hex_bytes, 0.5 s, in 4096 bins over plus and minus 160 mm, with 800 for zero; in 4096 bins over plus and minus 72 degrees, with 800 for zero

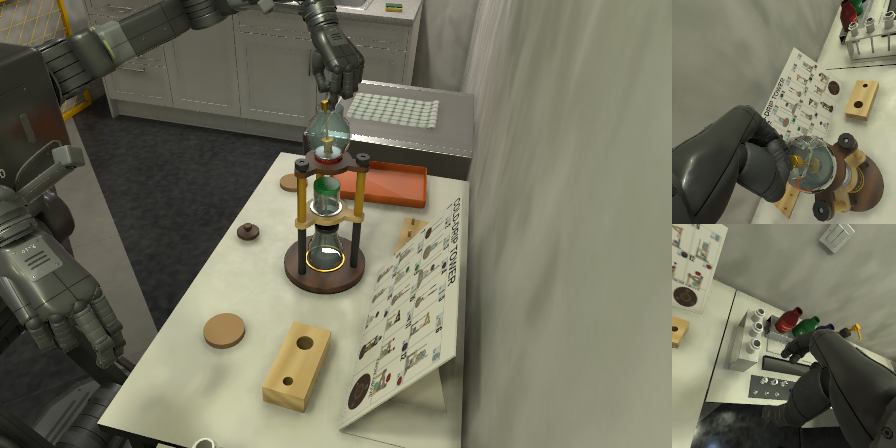R -272 461 373, 0 100 0, 83 0 -56, 69, tips 16 5 124, 21 90 125, 4 89 125, -10 40 66, -21 39 60. L 8 385 880, 0 100 0, -58 0 82, 0, tips 23 -44 80, 17 -49 125, 6 -44 75, -10 -40 66, -23 -38 59. Base. Camera 803, 3 61 79, 100 -4 0

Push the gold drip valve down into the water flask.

8008008008008008004758008008008008008008008008008008008008008008007FD804883800800800FFF7F080080181480F7FD800800800800800800800800800800800800
